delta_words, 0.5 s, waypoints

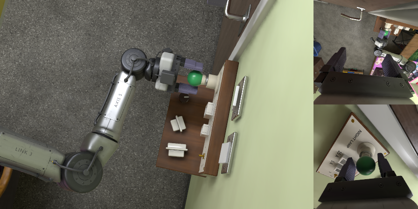R 96 1191 279, 98 1 -22, 18 -59 79, 59. L 128 881 421, 0 100 0, -21 0 -98, 94. Camera 1393, -1 99 17, 100 1 0

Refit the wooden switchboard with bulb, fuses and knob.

R right 0 tipnear 34 ccw 1 tipleft 8 close 18
